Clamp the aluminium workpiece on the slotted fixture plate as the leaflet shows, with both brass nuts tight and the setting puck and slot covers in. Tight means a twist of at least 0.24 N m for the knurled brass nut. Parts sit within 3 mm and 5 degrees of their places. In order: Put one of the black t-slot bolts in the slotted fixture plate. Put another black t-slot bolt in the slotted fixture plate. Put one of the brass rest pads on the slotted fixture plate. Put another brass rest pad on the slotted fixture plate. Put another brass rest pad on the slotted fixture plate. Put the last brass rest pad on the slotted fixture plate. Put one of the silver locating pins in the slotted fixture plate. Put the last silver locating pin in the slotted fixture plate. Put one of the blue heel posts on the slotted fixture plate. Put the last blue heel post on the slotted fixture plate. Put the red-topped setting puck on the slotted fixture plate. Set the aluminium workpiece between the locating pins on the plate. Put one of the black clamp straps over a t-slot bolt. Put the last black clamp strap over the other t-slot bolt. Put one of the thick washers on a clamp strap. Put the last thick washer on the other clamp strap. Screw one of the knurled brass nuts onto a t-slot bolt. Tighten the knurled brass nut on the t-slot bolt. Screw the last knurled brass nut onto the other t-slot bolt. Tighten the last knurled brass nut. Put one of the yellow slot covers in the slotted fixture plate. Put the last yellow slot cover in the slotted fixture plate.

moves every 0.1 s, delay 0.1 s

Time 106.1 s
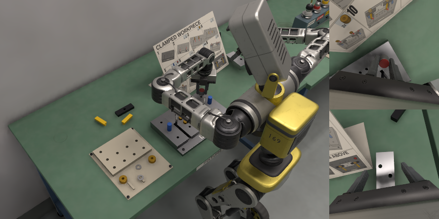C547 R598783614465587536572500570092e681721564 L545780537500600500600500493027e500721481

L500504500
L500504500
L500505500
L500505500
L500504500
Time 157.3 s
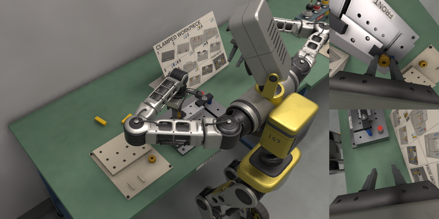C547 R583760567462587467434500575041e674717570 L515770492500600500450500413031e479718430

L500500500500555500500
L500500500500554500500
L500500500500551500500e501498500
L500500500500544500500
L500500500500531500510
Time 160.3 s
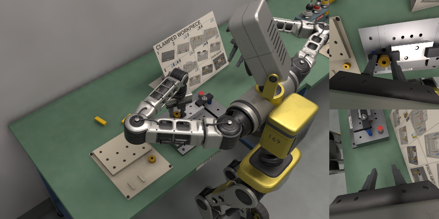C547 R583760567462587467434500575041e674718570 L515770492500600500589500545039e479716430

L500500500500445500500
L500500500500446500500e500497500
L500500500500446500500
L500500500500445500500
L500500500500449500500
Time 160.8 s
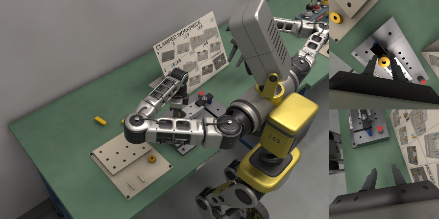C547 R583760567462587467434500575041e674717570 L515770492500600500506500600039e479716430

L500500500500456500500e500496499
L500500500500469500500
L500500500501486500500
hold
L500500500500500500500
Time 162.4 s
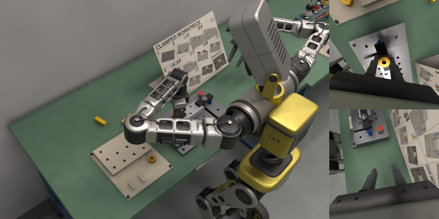C547 R583760567462587467434500575041e674717570 L515770492500600500492500600031e479716429

L500500500500554500500
L500500500500555500500
L500500500500555500500e501499502
L500500500500555500500
L500500500500554500500
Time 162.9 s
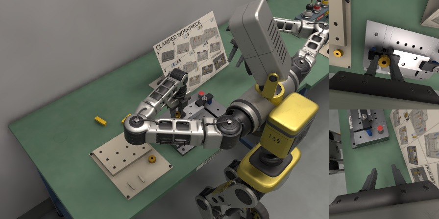C547 R583760567462587467434500575041e674717570 L515770492500600500582500558031e479716429

L500500500500554500500
L500500500500555500500
L500500500500555500500e500500500
L500500500500555500500
L500500500500555500500
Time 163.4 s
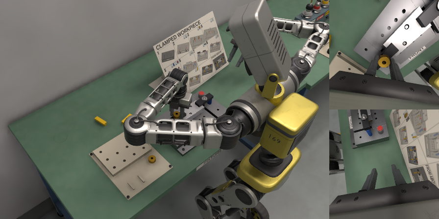C547 R583760567462587467434500575041e674717570 L515770492500600500591500459031e479717429

L500500500500554500500e500499500
L500500500500554500500
L500500500500555500500
L500500500500555500500
L500500500500555500500e500499500
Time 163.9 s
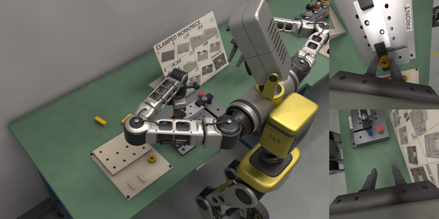C547 R583760567462587467434500575041e674717570 L515770492500600500510500401031e479718430

L500500500500555500500
L500500500500554500500
L500500500500554500500
L500500500500555500500
L500500500500555500500e500499499
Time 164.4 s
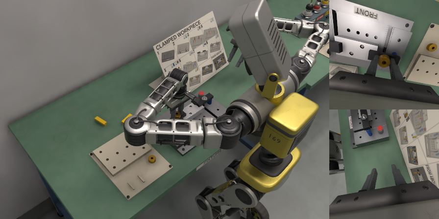C547 R583760567462587467434500575041e674717570 L515770492500600500419500441031e479719430

L500500500500551500500
L500500500500544500500
L500500500500531500510
L500500500500514500508
hold
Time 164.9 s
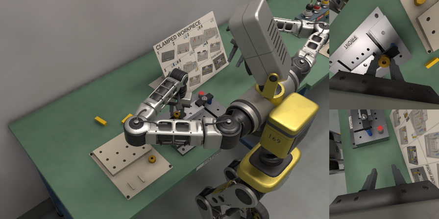C547 R583760567462587467434500575041e674717570 L515770492500600500403500523035e479719430

hold
L500500500500491500500
L500500500500476500500
L500500500500462500500e500497499
L500500500500452500500
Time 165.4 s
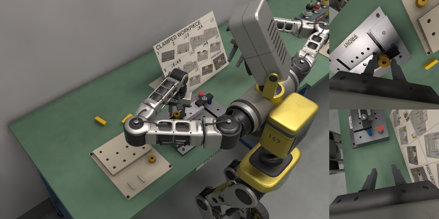C547 R583760567462587467434500575041e674717570 L515770492500600500400500509039e479719430

L500500500500447500500
L500500500500445500500
L500500500500445500500e500496499
L500500500500446500500
L500500500500446500500
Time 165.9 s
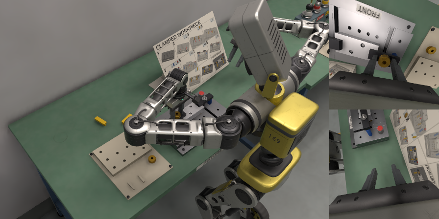C547 R583760567462587467434500575041e674717570 L515770492500600500438500422039e479718430

L500500500500445500500
L500500500500445500500
L500500500500446500500e500496499
L500500500500446500500
L500499500500445500500
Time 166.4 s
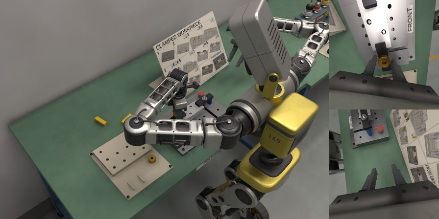C547 R583760567462587467434500575041e674717570 L515770492500600500536500407039e479717429

L500500500500445500500
L500500500500446500500
L500500500500446500500
L500500500500445500500e500496500
L500500500500445499500
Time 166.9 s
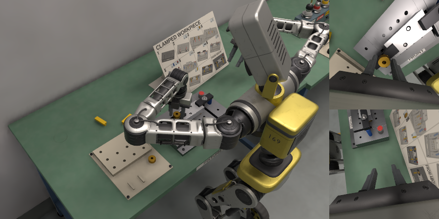C547 R583760567462587467434500575041e674718570 L515770492500600500599500484039e479718429

L500500500500446499500
L500500500500446500500
L500500500500445500500
L500500500500445500500e501497502
L500500500500446500500
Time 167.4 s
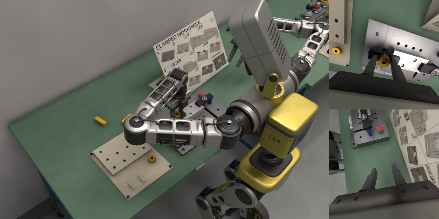C547 R583760567462587467434500575041e674717570 L515770492500600500563500577039e479717429

L500500500500446500500
L500500500500445500500
L500500500500449500500e500497500
L500500500500456500500
L500500500500469500500
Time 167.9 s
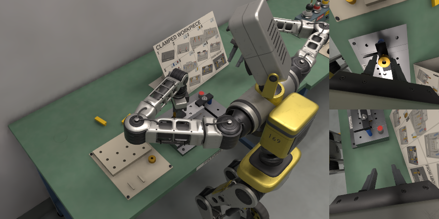C547 R583760567462587467434500575041e674717570 L515770492500600500467500594039e479716430

L500500500500486500500
hold
hold
L500500500500500500486
hold
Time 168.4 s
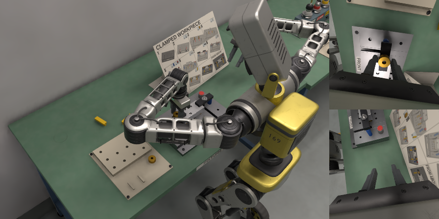C547 R583760567462587467434500575041e674717570 L515770492500600500442500581039e479716430

hold
hold
L500500500500503500500
L500500500500517500500
L500500500500532500500
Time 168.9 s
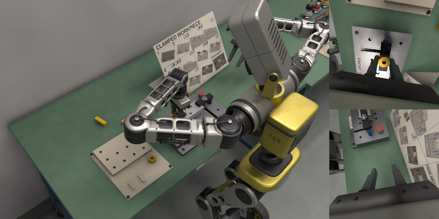C547 R583760567462587467434500575041e674717570 L515770492500600500443500582030e479716430

L500500500500544500500e500498499
L500500500500551500500
L500500500500554500500
L500500500500555499500
L500500500500554499500
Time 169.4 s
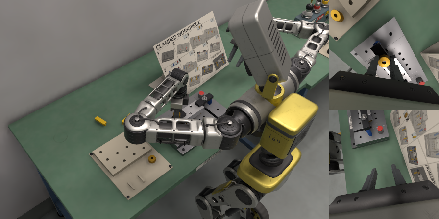C547 R583760567462587467434500575041e674718570 L515770492500600500523500597030e479716430

L501500500500554500500e500500501
L501500500500555500500
L500501500500555500500
L500500500500555500500e500499499
L500500500500555500500
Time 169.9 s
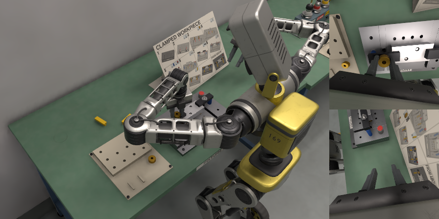C547 R583760567462587467434500575041e674717570 L515770492500600500596500530030e479717430

L500500500500554500500
L500500500500554500500
L500500500500555500500
L500500500500555500500e500500500
L500500500500554500500
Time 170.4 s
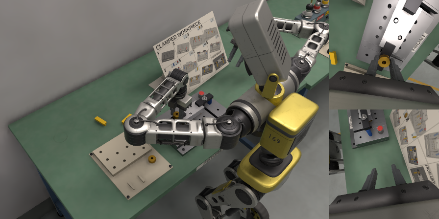C547 R583760567462587467434500575041e674717570 L515770492500600500574500432030e479718430

L500500500500554500500
L500500500500555500500
L500500500500555500500e501499501
L500500500500555500500
L500500500500555500500
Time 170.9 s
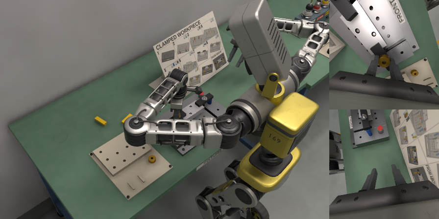C547 R583760567462587467434500575041e674717570 L515770492500600500479500402030e479718429

L500500500500555500500
L500500500500554500500e500500500
L500500500500554500500
L500500500500554500500
L500500500500548500500e500498499
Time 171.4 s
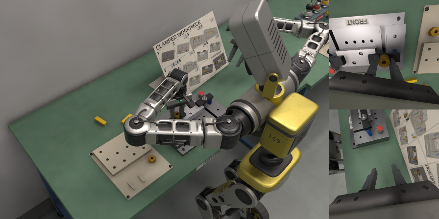C547 R583760567462587467434500575041e674717570 L515770492500600500405500469030e479719430

L500500500500539500510
L500500500500522500509
L500500500500507500500
hold
L500500500500497500500
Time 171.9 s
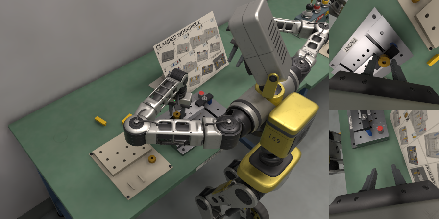C547 R583760567462587467434500575041e674717570 L515770492500600500403500526039e479719430

L500500500500484500500
L500500500500468500500
L500500500500456500500
L500500500500449500500
L500500500500446500500e501497501
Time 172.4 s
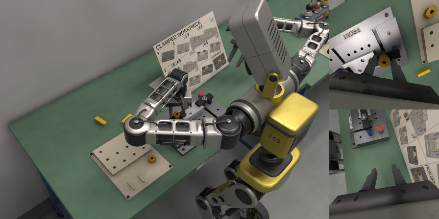C547 R583760567462587467434500575041e674717570 L515770492500600500404500473039e479719430

L500500500500446500500
L500500500500446500500
L500500500500445500500
L500500500500445500500e500496499
L500500500500446500500
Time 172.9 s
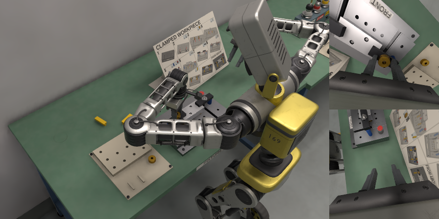C547 R583760567462587467434500575041e674717570 L515770492500600500465500406039e479719430

L500500500500446500500
L500500500499445500500
L500500500499445500500
L500500500500446500500
L500500500500446500500e500496499
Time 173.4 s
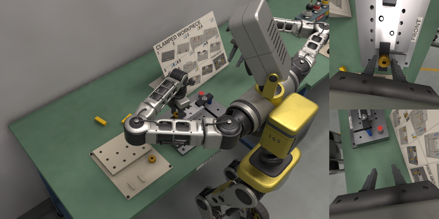C547 R583760567462587467434500575041e674717570 L515770492500600500563500422039e479718430

L500500500500445500500
L500500500500445500500
L500500500500446500500
L500500500500446500500
L500500500500445500500e501497502
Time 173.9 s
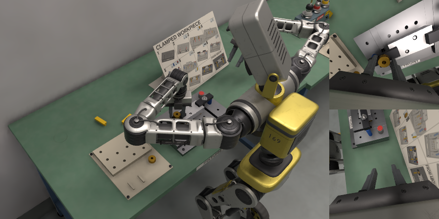C547 R583760567462587467434500575041e674717570 L515770492500600500597500525039e479717429

L500500500500445500500
L500500500500446500500
L500501500500446500500
L500500500500445500500e500498500
L500500500500445500500
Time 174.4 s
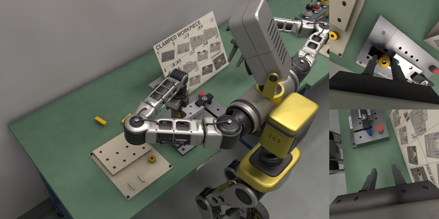C547 R583760567462587467434500575041e674717570 L515771492500600500537500593039e479717430

L500500500500447500500
L500500500500453500500e500496499
L500500500500461500500
L500499500500477500500
hold
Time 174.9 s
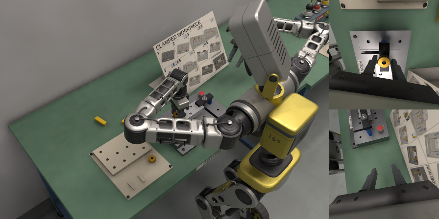C547 R583760567462587467434500575041e674718570 L515771492500600500448500585039e479715430

L500500500
hold
L500500500500500500461
hold
hold
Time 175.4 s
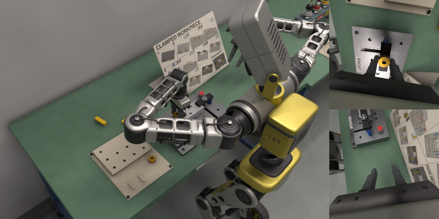C547 R583760567462587467434500575041e674717570 L515770492500600500442500582031e479715430

hold
L500500500500503500500
L500500500500517500500
L500500500500534500500
L500500500500547500500
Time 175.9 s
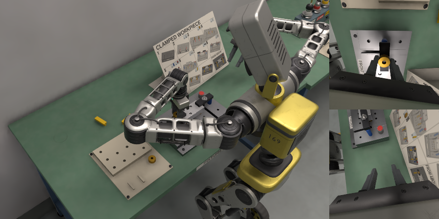C547 R583760567462587467434500575041e674717570 L515770492500600500458500591031e479716430

L500500500500554500500
L500500500500557500500e500499500
L500500500500558500500
L500500500500558500500
L500500500500558500500
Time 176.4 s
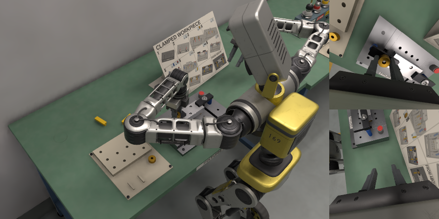C547 R583760567462587467434500575041e674717570 L515771492500600500558500582031e479716430

L500500500500558500500e500499499
L500500500500558500500
L500500500500558500500
L500500500500558500500
L500500500500558500500e500500500
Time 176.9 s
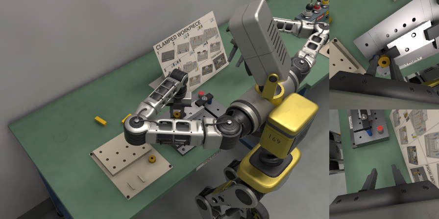C547 R583760567462587467434500575041e674718570 L515771492500600500599500485031e479717429

L500500500499558500500
L500500500500558500500
L500500500500558500500
L500500500500558500500e500500500
L500500500500558500500
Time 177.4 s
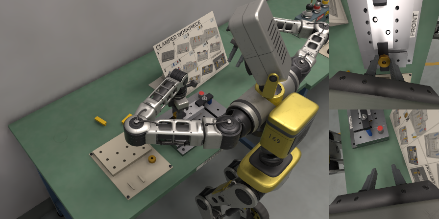C547 R583760567462587467434500575041e674717570 L515771492500600500531500405031e479718429

L500500500500558500500
L500500500500558500500e501499502
L500500500500558500500
L500500500500557500500
L500500500500552500500
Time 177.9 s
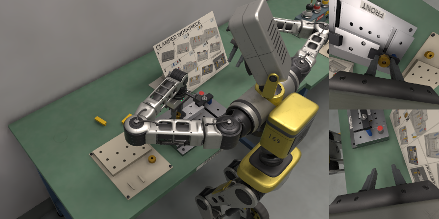C547 R583760567462587467434500575041e674717570 L515771492500600500423500436031e479719430

L500500500500545500500
L500500500500539500500e500499500
L500500500500536500500
L500501500500533500500
L500501500500529500500
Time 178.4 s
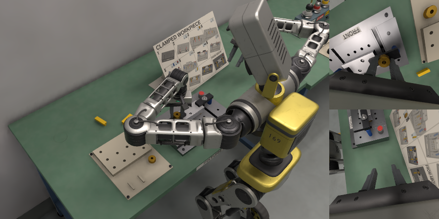C547 R583760567462587467434500575041e674717570 L515771492500600500400500499031e479719430

L500500500500524500500
L500500500500521500500
L500500500500514500500
hold
hold
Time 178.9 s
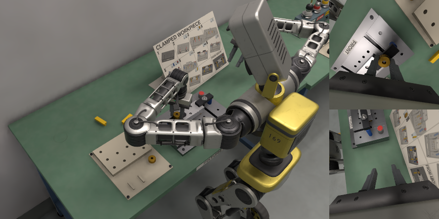C547 R583760567462587467434500575041e674717570 L515771492500600500405500533030e479719430

L500500500500501500513
hold
hold
hold
L500499500
L500491499500499500500
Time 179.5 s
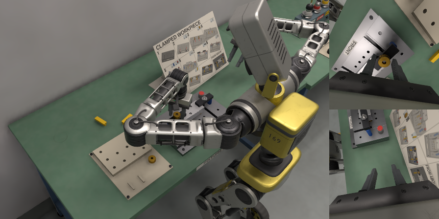C547 R583760567462587467434500575041e674717570 L515771492500600500406500533043e479719430

L499482498500495500500e500488497
L496478495500482500500e500485492
L494480491500467500500
L493488489500460500500
L492497488500458500500
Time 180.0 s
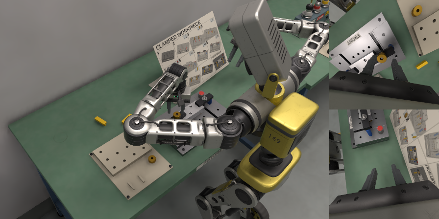C547 R583760567462587467434500575041e674717570 L513761489500600500400500499043e479714427

L492503488500457500500
L493505487500457500500
L493505487500457500500e502500481
L492505488500458500500e503498483
L492505488500458500500
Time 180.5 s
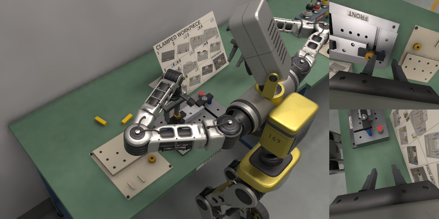C547 R583760567462587467434500575041e674717570 L509763482500600500433500426043e480715417

L492505488500457500500
L492505488500457500500
L493505488500457500500
L493505488500457500500
L492505488499457499500
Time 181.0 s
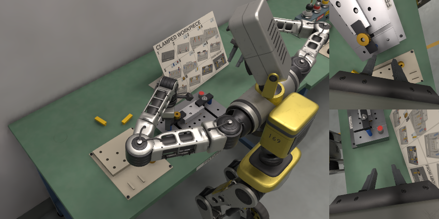C547 R583760567462587467434500575041e674717570 L504766476500600500509501400043e482716408

L492505487499457499500e506499484
L492505487500457500503
L493505488500457501500
L493505488500458500500
L492505488500458500500
